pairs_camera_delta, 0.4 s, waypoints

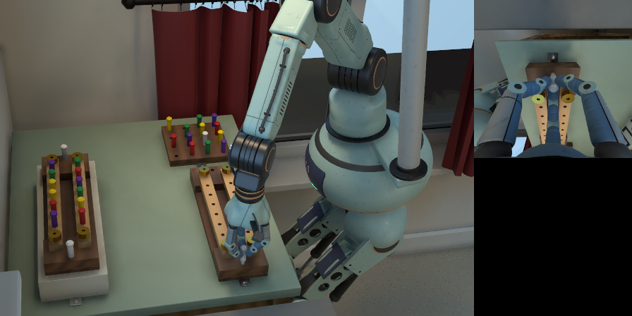R 15 196 1571, -6 81 58, -95 -23 21, 7, tips 0 -11 146, 11 6 146, -9 6 146. Base. Camera 1155, 5 -81 -59

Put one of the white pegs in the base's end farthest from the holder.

position x=+0 y=+9 z=+6 rotation rx=+0.1 ry=+0.0 rz=+0.0 grip=-7 thumb thumb_x=+0 thumb_y=+12 thumb_z=-6 index index_x=-14 index_y=-10 index_z=-9 middle middle_x=+15 middle_y=-8 middle_z=-9 | base forward=+0 left=+0 turn_left=+0.0
